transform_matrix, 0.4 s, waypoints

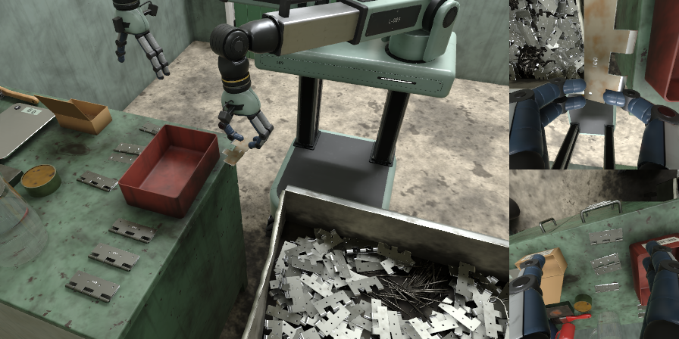R 478 -475 561, 3 -2 -100, 21 98 -1, 126, tips 0 -75 146, 12 74 147, -12 74 147. L 576 -148 459, 6 13 -99, -11 -99 -13, 19, tips 0 19 128, 12 -17 131, -12 -17 131. Camera 1199 132 1054, -65 -28 -71, -35 93 -4
right matrix: -0.978 0.205 0.028 0.478 0.205 0.979 -0.018 -0.475 -0.031 -0.012 -0.999 0.561; gripper: 0.126; thumb: 0.000 -0.075 0.146; index: 0.012 0.074 0.147; middle: -0.012 0.074 0.147
left matrix: 0.992 -0.109 0.065 0.576 -0.116 -0.985 0.127 -0.148 0.050 -0.134 -0.990 0.459; gripper: 0.019; thumb: 0.000 0.019 0.128; index: 0.012 -0.017 0.131; middle: -0.012 -0.017 0.131

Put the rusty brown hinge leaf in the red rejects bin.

left matrix: 0.998 0.031 0.052 0.579 0.023 -0.989 0.148 -0.228 0.056 -0.147 -0.988 0.478; gripper: 0.004; thumb: 0.000 0.012 0.126; index: 0.012 -0.007 0.126; middle: -0.012 -0.009 0.127
